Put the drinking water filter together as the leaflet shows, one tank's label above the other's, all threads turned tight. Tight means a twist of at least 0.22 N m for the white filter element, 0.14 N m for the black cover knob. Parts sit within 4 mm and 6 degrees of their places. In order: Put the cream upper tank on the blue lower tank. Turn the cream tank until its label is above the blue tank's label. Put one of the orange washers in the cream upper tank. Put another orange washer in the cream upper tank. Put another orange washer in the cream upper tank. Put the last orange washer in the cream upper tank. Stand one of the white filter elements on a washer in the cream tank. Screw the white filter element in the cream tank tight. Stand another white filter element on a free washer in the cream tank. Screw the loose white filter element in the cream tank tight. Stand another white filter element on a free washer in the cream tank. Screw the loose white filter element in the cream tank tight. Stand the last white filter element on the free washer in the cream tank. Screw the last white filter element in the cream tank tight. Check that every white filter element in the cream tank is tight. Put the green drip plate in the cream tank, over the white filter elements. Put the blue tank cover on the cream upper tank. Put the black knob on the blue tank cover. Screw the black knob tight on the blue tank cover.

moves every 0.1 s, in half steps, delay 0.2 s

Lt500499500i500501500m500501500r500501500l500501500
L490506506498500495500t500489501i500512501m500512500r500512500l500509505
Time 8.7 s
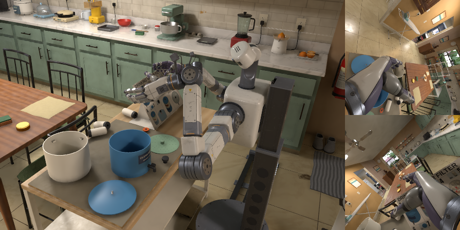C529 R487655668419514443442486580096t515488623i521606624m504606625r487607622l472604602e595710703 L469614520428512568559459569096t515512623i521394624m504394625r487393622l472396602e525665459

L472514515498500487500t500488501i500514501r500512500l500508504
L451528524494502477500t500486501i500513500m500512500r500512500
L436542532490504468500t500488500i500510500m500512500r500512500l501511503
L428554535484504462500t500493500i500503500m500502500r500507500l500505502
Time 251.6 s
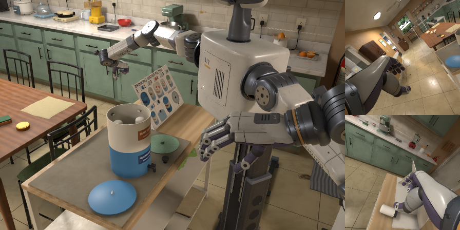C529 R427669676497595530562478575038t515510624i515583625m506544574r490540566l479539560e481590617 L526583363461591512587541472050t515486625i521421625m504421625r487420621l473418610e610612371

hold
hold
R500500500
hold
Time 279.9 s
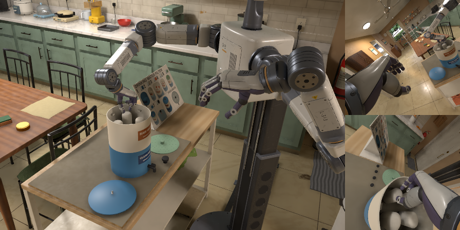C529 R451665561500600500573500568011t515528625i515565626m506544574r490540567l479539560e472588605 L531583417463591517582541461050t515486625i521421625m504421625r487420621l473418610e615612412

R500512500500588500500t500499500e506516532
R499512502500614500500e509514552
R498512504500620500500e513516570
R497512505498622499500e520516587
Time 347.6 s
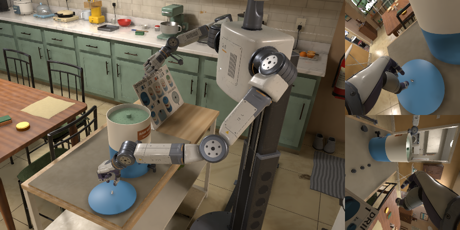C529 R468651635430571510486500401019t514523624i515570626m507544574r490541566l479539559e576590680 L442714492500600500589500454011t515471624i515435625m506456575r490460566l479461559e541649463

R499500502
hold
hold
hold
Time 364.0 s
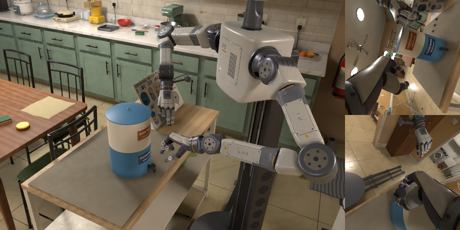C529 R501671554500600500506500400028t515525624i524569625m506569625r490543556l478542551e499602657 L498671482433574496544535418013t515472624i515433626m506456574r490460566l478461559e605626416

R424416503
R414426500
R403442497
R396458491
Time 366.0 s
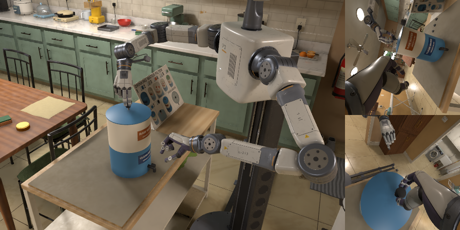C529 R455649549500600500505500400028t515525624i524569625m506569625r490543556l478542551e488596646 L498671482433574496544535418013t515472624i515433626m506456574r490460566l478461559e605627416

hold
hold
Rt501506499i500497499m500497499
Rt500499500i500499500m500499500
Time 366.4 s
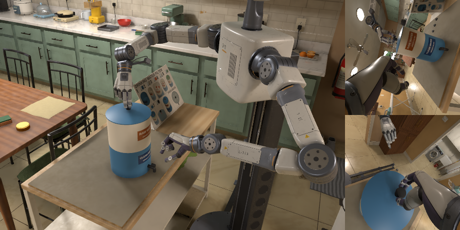C529 R455651549499600499505499400030t515523624i524569625m506569625r490543556l478542551e488596646 L498671482433574496544535418013t515472624i515433626m506456574r490460566l478461559e605627416

Rt500498500i500502500m500502500
Rt500496500i500504500m500504500
Rt500496500i500505500m500505500
Rt500497500i500503500
Rt500498500i500502500m500503500r500499502l500499501
Rr500498506l501498505
R501486498i500501500r500498504l500499504
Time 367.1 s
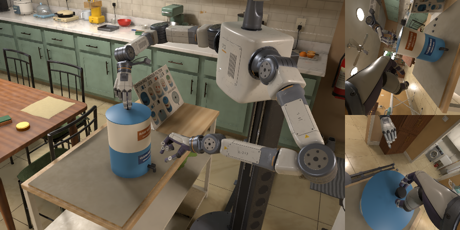C529 R455651549500600500505500400039t515520624i524574625m506574625r490543556l478542551e488596646 L498671482433574496544535418013t515472624i515433626m506456574r490460566l478461559e605627416

R501466498r500497504l501499506
R501462498501476498500t500512500i500489500m500489500r500499506l501499505
R500478500501434498500l501499504
R498494499500400500500t500511500i500489500m500488500
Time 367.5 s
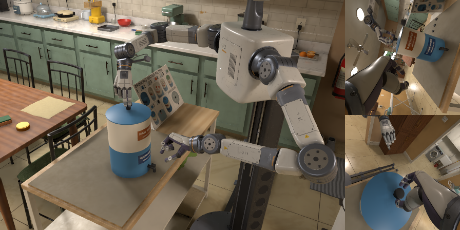C529 R455647549500600500506500400040t515519624i524574625m506575625r490540562l478540557e487595646 L498671482433574496544535418013t515472624i515433626m506456574r490460566l478461559e605627416

R497502496500386500500t501508498i499496499m500496499r500501500
R499502497501386498500t500501500i500498500m500497500r500500501
R501500498501384498500t501509497i499495498m500495498r500500499l500500499e459498397
R501498498500386500500t502521491i498488496m499488495r500500497l500500498
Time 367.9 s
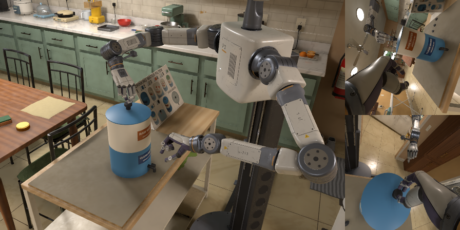C529 R455646549500600500575500433014t515534623i523562625m506562625r490540566l479539559e479598630 L498671482433574495545535418013t515472624i515433626m506456574r490460566l478461559e605627416

R503500499502386501500t500503500i500499500m500498500r500500499l500501500e470476401
R501502498502386501500t501509497i500496499m500496498r500500499l500500499e478450412
R498500499502384501500t499490504i501505502m500505503r500500501l500500501e481420416
R498500499502384501500t499489504i501505502m500506503r500500502l500500501e491414426
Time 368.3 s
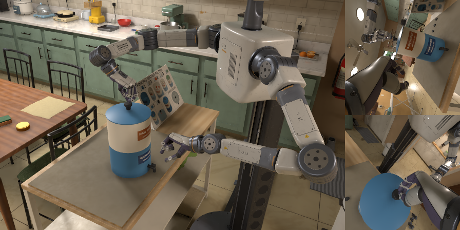C529 R456646549500600499600500497000t516543620i523557623m506556623r490540564l479539558e474596615 L498671482433574496544535418013t515472624i515433626m506456574r490460566l478461559e605627416

R499500502502386501500m500506503
R502504501502410501500i500502501
R502514501500454500500
R499518502500512500500
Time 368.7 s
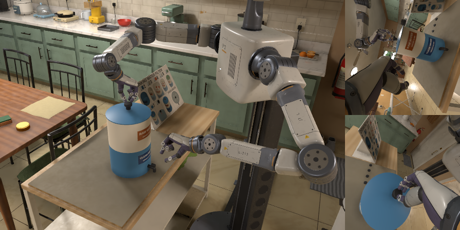C529 R455646549500600500572500570013t515533624i524561625m506561625r490540566l478539559e472582601 L498671482433574496544535418013t515472624i515433626m506456574r490460566l478461559e605627416

R498512504500568500500
R497512501500604500500e502520539 Le499500502
R498512499500618500500e503518556
R498512499500622500500e509514574
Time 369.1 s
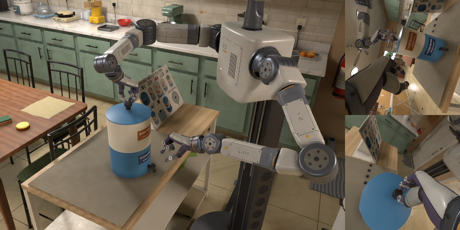C529 R456647549500600500583500556013t515532625i523560625m506560625r490540566l478539559e472584601 L499671482433574496544535418013t515472624i515433626m506456574r490460566l478461559e605626416

R497512501498624499500i500502501e514510591
R497510501498622499500t501501499i501503501m500502501e523506602
R497510501500622500500e530504606
R497510501500624500500t501502499i501504501m501502501e538502608
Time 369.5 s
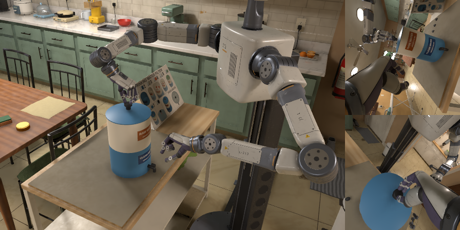C529 R456647549500600500597500476013t514531625i523559625m506560625r490540566l478539559e473586614 L499671482433574496544535418013t515472624i515433626m506456574r490460566l478461559e605626416

R497512501500624500500e547490605
R498510504497616501500t501502500m500502502e544486588
R499510502498604499500t501501500e539478568
R498510504498598499500i499499500
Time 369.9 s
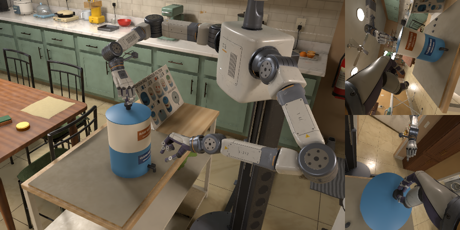C529 R455647549499600501539501408015t515532624i524563626m507562625r490540566l478539559e482584638 L499671482433574496544535418013t515472624i515433626m506456574r490460566l478461559e605626416

R498512504501588498500
R499512502499578497500
R501512503499570497500
R501512503499570497500
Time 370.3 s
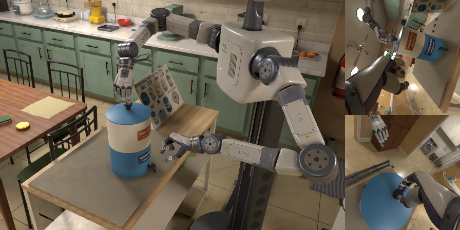C529 R455647549499600501485500401014t515533624i523562626m506561625r490540566l478539559e487579645 L499671482433574496544535418013t515472624i515433626m506456574r490460566l478461559e605627416

R501512503501572498500
R501512503501574498500
R501512503499578497500t500500501
R501512503499590497500
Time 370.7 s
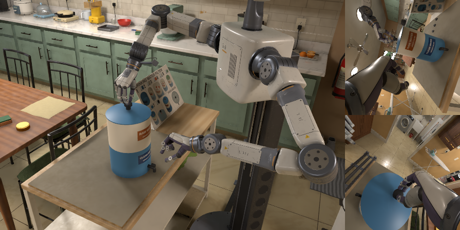C529 R455647549499600500441500419014t515533624i523562626m506562625r490540566l478539559e488575646 L498671482433574496544535418013t515472624i515433626m506456574r490460566l478461559e605627416

R501510503499602497500
R499512502499614497500t500499500e452510414
R500512500501620498500e449506395
R500510500501620498500e455510391
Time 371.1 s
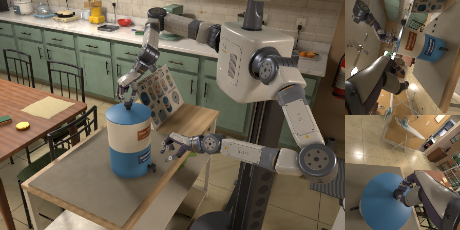C529 R455647549500600499404499471014t515533625i523562626m506562625r490540566l478539559e484578640 L498671482433574496544535418013t515472624i515433626m506456574r490460566l478461559e605627416

R502510501501622498500e463520393
R502510501499622497500e473504396
R504512500499620497500m500501502e484470397
R504512500501620498500e495440396
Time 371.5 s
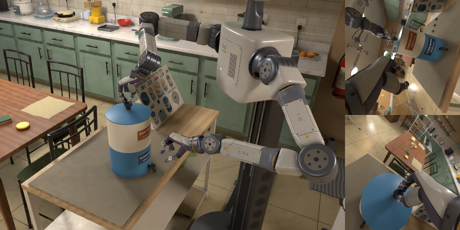C529 R455647549499600500414499552015t515532625i523562626m506562625r490540566l478539559e475579619 L498671482433574496544535418013t515472624i515433626m506456574r490460566l478461559e605627416

R504510500501616498500e502446413
R501510498500580500500m500501502e503474447
R501510498498538499500e501492480
Re500500496
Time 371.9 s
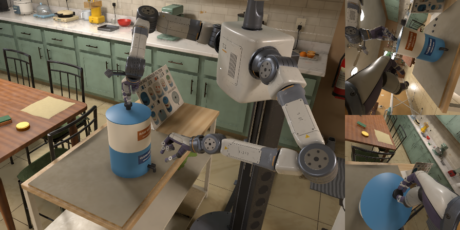C529 R455647549499600501476499597014t515532625i523562626m506561625r490540566l478539559e473570600 L499671482433574496544535418013t515472624i515433626m506456574r490460566l478461559e605627416

hold
hold
R500500496t500498499i500502499m500505501
R502492496498492499500m500505501e504484502
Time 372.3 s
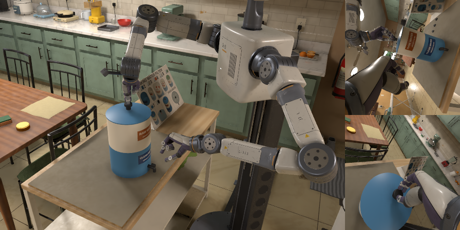C529 R455647549499600501484499599014t515532625i523562626m506560625r490540566l478539559e473568597 L498671482433574496544535418013t515472624i515433626m506456574r490460566l478461559e605627416

R500492500498454499500t500498500i500502500m500505501e507472513
R499496502500412500500t500500501m500498499e509468534
R501498503500388500500t501509498i500496499m500493497r500500499l500500499
R502498501497382501500t500503500i500497500m500496499r499500500l501500500e514476568
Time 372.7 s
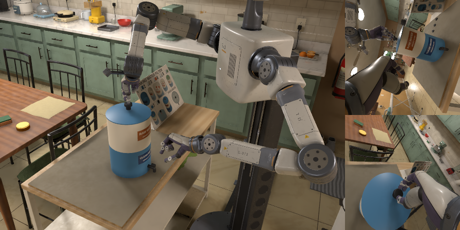C529 R455646549500600500455500589020t515530624i523564625m506565626r490540566l478539559e475564600 L498671482433574496544535418013t515472624i515433626m506456574r490460566l478461559e605627416

R502500501498382499500t501510497i500495499m500495498r500500499l501500499
R500502500500382500500t499497501i500502501m500501501r500500501l500500501e523488595
R500502500500382500500i500501501e527516618
R500500500500382500500
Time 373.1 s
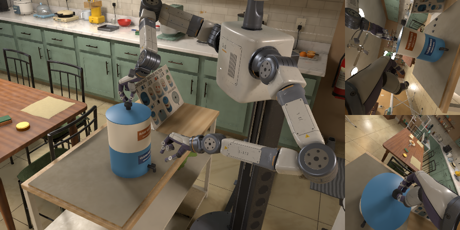C529 R455646549500600500404500527007t516537623i523560625m506559624r490540566l479539559e478560616 L498671482433574496544535418013t515472624i515433626m506456574r490460566l478461559e605626416

R499500502498386499500
R499498502497390501500e541508587
R499500502497408501500
R498500499498428499500r500500499
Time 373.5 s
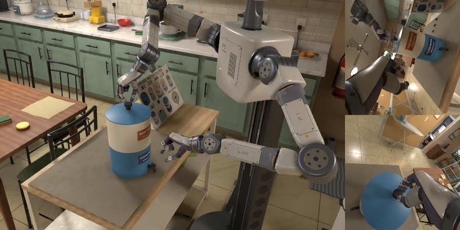C529 R456646549500600501414501449014t515532624i523562626m506561625r490540567l478539560e485564637 L498671482433574496544535417013t515472624i515433626m506456574r490460566l478461559e605626416

R496500498498440499500
R496500498500444500500
R496500500500446500500e503508508
R497500501500446500500e498542517
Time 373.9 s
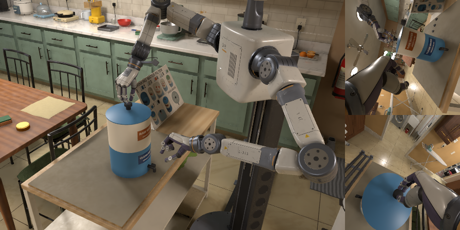C529 R456646549500600500447500415014t515532624i523561626m506561625r490540566l478539560e488561641 L498671482433574496544535418013t515472624i515433626m506456574r490460566l478461559e605626416

R499500502500444500500e497562523
R499500502500444500500e493568514
R500502500500438500500e487574502
R500502500500422500500e481578488
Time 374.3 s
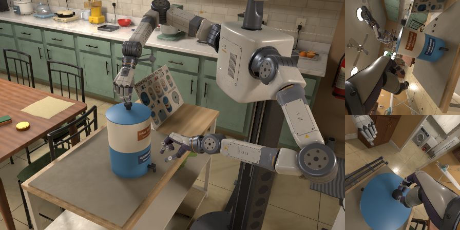C529 R455646549500600501478501403014t515532624i523561626m506561625r490540566l478539560e488568644 L498671482433574496544535418013t515472624i515433626m506456574r490460566l478461559e605626416

R500500500498406499500
R500500500498394499500
R499500497500386500500
R501502498500380500500e456514403
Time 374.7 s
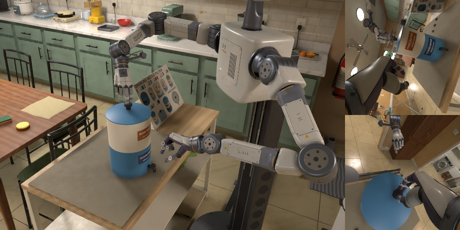C529 R455646549500600500533500406014t515532624i523561626m506561625r490540566l478539560e484583642 L498671482433574496544535418013t515472624i515433626m506456574r490460566l478461559e605627416

R501500498500378500500
R501498498500378500500e466490392 Le499500502
R501500498502380501500e474482394
R498500499503380504500
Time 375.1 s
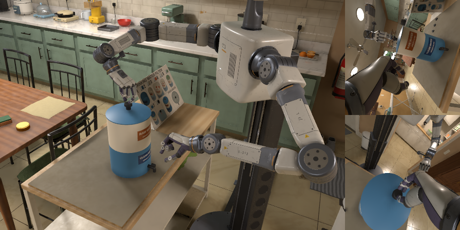C529 R455646549501600499592499461014t515532624i523561626m506561625r490540566l478539560e476587624 L498671482433574495544535418013t515472624i515433626m506456574r490460566l478461559e605626416

R497500501503382504500e489484418
R497500501503380504500e495462427
R499500502504386502500
R499506502502422501500
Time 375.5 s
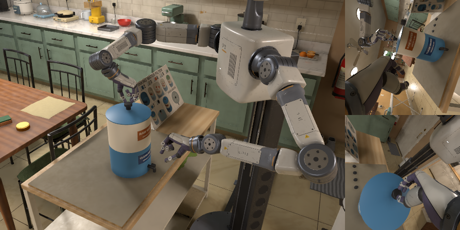C529 R456646549501600499591500542014t515532624i523561626m506561625r490540566l478539560e472584605 L498671482433574496544535418013t515472624i515433626m506456574r490460566l478461559e605627416

R499516502502470501500
R496516503501536503500
R497510501499586502500i500500499
R497508501500614500500m500501501e502522548
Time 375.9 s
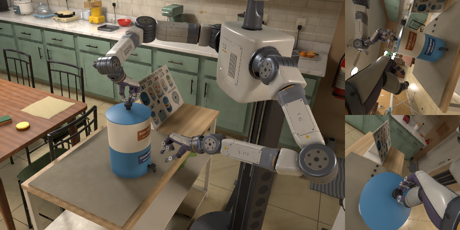C529 R456647549500600500565500576014t515532624i523561626m506561625r490540566l478539560e472581598 L498671482433574496544535418013t515472624i515433626m506456574r490460566l478461559e605627416

R496508500500622500500e506516566
R496508500500622500500t501501500e509508577
R497508501500622500500m500502502e518506595
R498508504500624500500t501501500e525500603
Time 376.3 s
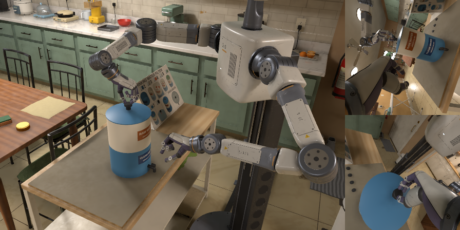C529 R456647549500600500599500510014t514532624i523561625m506561624r490540566l478539560e472584607 L498671482433574496544535418013t515472624i515433626m506456574r490460566l478461559e605627416

R498508504500622500500e534496608
R498508504500622500500t502502500m500503502e541494607
R498508504500622500500e543488595
R498508504498610499500m500503502e540480575
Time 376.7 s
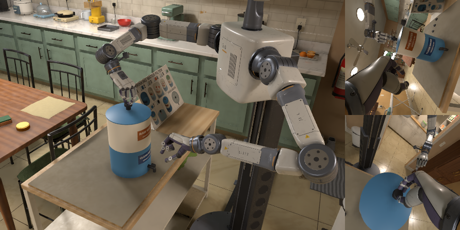C529 R455647548499600500574501432014t514531625i523562625m506560624r490540566l478539560e477584626 L498671482433574496544535418013t515472624i515433626m506456574r490460566l478461559e605627416

R500508504499598497500t503502499m500503502e537472560
R501508503501590498500e530464543
R499510502501580498500e521458524
R500510500500572500500m500502502e513458509
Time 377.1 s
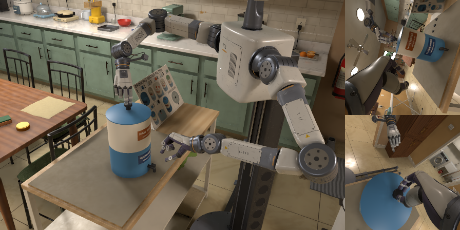C529 R455647549500600500509500400014t516532624i523562625m506562625r490540566l478539560e485580642 L499671482433574496544535418013t515472624i515433626m506456574r490460566l478461559e605626416

R501510503498564499500t500504499i500499500m500499500l501500499e510476507
R501510503499564497500t500510498i500496499m500496499r500500498l501500497e504510509
R501510503499570497500t501515495i499494498m500493497r500500497e500536509
R499510502501572498500t501514496r500500497e492536498
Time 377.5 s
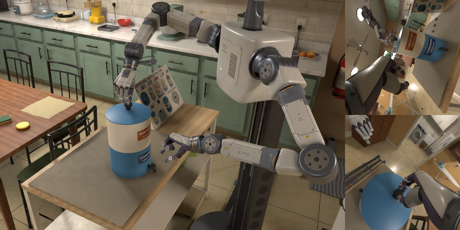C529 R456647549500600500456500410012t515534624i524561625m506561625r490540565l479539559e488573646 L498671482433574496544535418013t515472624i515433626m506456574r490460566l478461559e605627416

R497510501500578500500t501509497m500498499r500500497l500500498
R497508501500590500500t499489504i500501501m500506503r500500502l500500502
R498508504500604500500t499487504r500501503l500500502e462510442
R497508505500612500500i500503502e454504415
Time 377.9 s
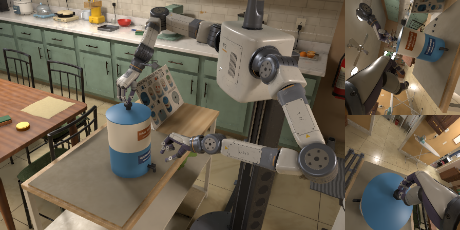C529 R456647548500600500421500439000t516545620i523559624m506556623r490540562l479540556e487578645 L498671482433574496544535418013t515472624i515433626m506456574r490460566l478461559e605626416

R498508504501618498500t500492502r500500502l500500501e452504398
R500508500501622498500t500492502m500502501e454510388
R501508498501622498500t500492502e462518390
R504510497503620499500t501492502i500499499m500502501e472500393
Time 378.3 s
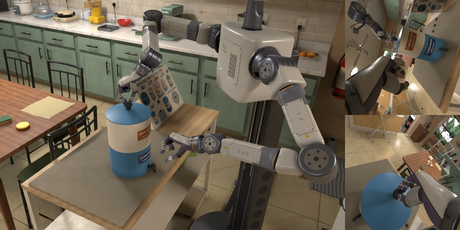C529 R455647549500600499401500512010t515536623i523562626m506560625r490540566l479539559e479579630 L498671482433574495544535417013t515472624i515433626m506456574r490460566l478461559e605627416

R504510497503620499500e483464394
R503510499503620499500t502492502e494442400
R501510498502614501500t502491502e502438409
R499508497502578501500e505460439
